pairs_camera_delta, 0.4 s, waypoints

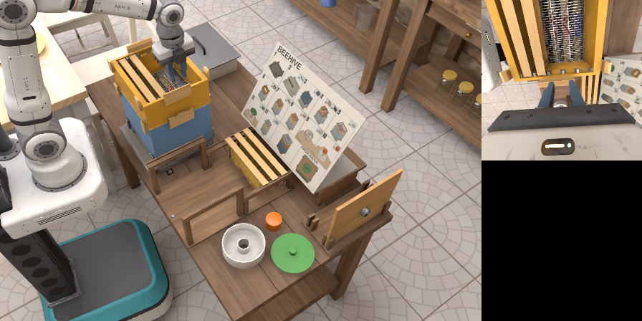R -188 -255 1325, 1 61 79, 84 -44 33, 28. Base. Camera 1288, 0 -61 -79

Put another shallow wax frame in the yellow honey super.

position x=+79 y=+60 z=+12 rotation rx=-0.3 ry=+0.2 rz=-0.1 | base forward=+0 left=+0 turn_left=+0.0
